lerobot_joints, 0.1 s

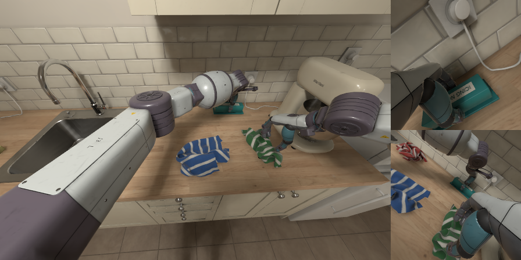R joints 71 92 -55 137 -118 55 -135, 521 -359 1030, 0 1 -100, 98 17 0, 57, tips 21 19 154, 30 97 154, 6 96 154. L joints 102 -11 -88 46 49 -65 61, 895 -291 949, 0 0 -100, -100 8 0, 42, tips 21 -26 153, 30 -88 155, 7 -89 155. Torso joints 483. Base. Head -5 45. Camera 193 -6 1450, 71 -6 -71, -9 -100 0
{"right_j1.pos": 70.9, "right_j2.pos": 92.4, "right_j3.pos": -55.2, "right_j4.pos": 137.1, "right_j5.pos": -118.3, "right_j6.pos": 55.0, "right_j7.pos": -135.5, "right_grip.pos": 48, "right_thumb_x.pos": 21.4, "right_thumb_y.pos": 19.2, "right_thumb_z.pos": 153.6, "right_index_x.pos": 29.9, "right_index_y.pos": 96.5, "right_index_z.pos": 154.4, "right_middle_x.pos": 5.7, "right_middle_y.pos": 96.2, "right_middle_z.pos": 154.2, "left_j1.pos": 102.4, "left_j2.pos": -10.5, "left_j3.pos": -88.2, "left_j4.pos": 46.4, "left_j5.pos": 48.8, "left_j6.pos": -65.1, "left_j7.pos": 60.7, "left_grip.pos": 36, "left_thumb_x.pos": 20.9, "left_thumb_y.pos": -25.8, "left_thumb_z.pos": 153.0, "left_index_x.pos": 30.0, "left_index_y.pos": -88.1, "left_index_z.pos": 154.8, "left_middle_x.pos": 6.5, "left_middle_y.pos": -89.0, "left_middle_z.pos": 154.6, "t1.pos": 483.2, "forward.pos": 0.0, "left.pos": 0.0, "turn_left.pos": 0.0, "pan.pos": -4.9, "tilt.pos": 45.0}

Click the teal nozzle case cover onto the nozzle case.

{"right_j1.pos": 71.0, "right_j2.pos": 92.3, "right_j3.pos": -55.1, "right_j4.pos": 136.9, "right_j5.pos": -118.1, "right_j6.pos": 55.1, "right_j7.pos": -135.7, "right_grip.pos": 48, "right_thumb_x.pos": 21.5, "right_thumb_y.pos": 19.3, "right_thumb_z.pos": 153.6, "right_index_x.pos": 30.0, "right_index_y.pos": 96.5, "right_index_z.pos": 154.4, "right_middle_x.pos": 5.7, "right_middle_y.pos": 96.3, "right_middle_z.pos": 154.1, "left_j1.pos": 101.8, "left_j2.pos": -10.6, "left_j3.pos": -88.6, "left_j4.pos": 46.1, "left_j5.pos": 48.0, "left_j6.pos": -64.3, "left_j7.pos": 61.2, "left_grip.pos": 23, "left_thumb_x.pos": 24.5, "left_thumb_y.pos": -66.0, "left_thumb_z.pos": 140.1, "left_index_x.pos": 29.3, "left_index_y.pos": -60.9, "left_index_z.pos": 146.7, "left_middle_x.pos": 6.9, "left_middle_y.pos": -73.6, "left_middle_z.pos": 149.7, "t1.pos": 482.4, "forward.pos": 0.0, "left.pos": -0.1, "turn_left.pos": 0.0, "pan.pos": -4.9, "tilt.pos": 45.0}
